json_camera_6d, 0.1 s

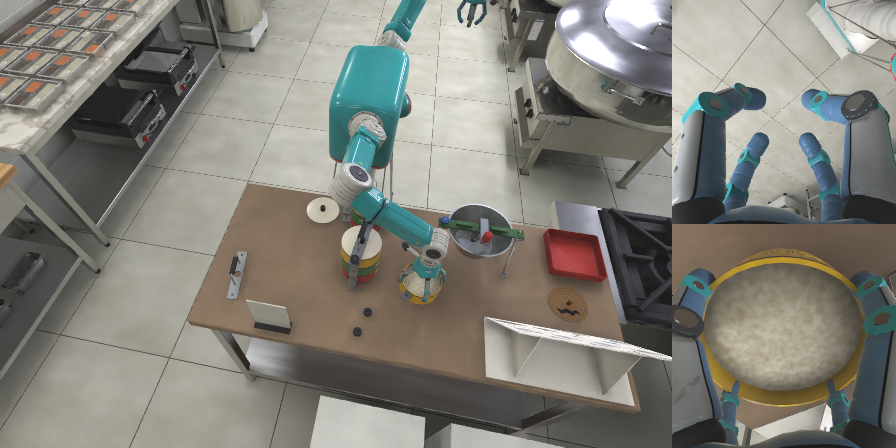R 278 180 1233, 0 58 81, 100 -1 0, 123, tips 0 -70 123, 68 0 123, 0 67 123, -69 0 123. L 531 -810 1516, 0 59 81, -22 79 -57, 42, tips 0 28 123, 28 0 123, 0 -28 123, -28 0 123. Base. Camera 1201, 0 -59 -81
{"right": {"position": [0.278, 0.180, 1.233], "rotation": [-0.004, -0.811, 0.584, 1.000, -0.005, 0.001], "gripper": 0.123, "thumb": [0.000, -0.070, 0.123], "index": [0.068, 0.000, 0.123], "middle": [0.000, 0.067, 0.123], "ring": [-0.069, 0.000, 0.123]}, "left": {"position": [0.531, -0.810, 1.516], "rotation": [0.976, 0.180, -0.124, -0.219, 0.791, -0.572], "gripper": 0.042, "thumb": [0.000, 0.028, 0.123], "index": [0.028, 0.000, 0.123], "middle": [0.000, -0.028, 0.123], "ring": [-0.028, 0.000, 0.123]}, "base": [0.000, 0.000, 0.000]}

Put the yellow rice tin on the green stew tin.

{"right": {"position": [0.291, 0.133, 1.206], "rotation": [-0.004, -0.811, 0.584, 1.000, -0.005, 0.000], "gripper": 0.109, "thumb": [0.000, -0.053, 0.127], "index": [0.031, 0.000, 0.126], "middle": [0.000, 0.030, 0.126], "ring": [-0.031, 0.000, 0.127]}, "left": {"position": [0.531, -0.810, 1.517], "rotation": [0.976, 0.180, -0.125, -0.219, 0.790, -0.572], "gripper": 0.042, "thumb": [0.000, 0.027, 0.123], "index": [0.027, 0.000, 0.123], "middle": [0.000, -0.027, 0.123], "ring": [-0.027, 0.000, 0.123]}, "base": [0.000, 0.000, 0.000]}
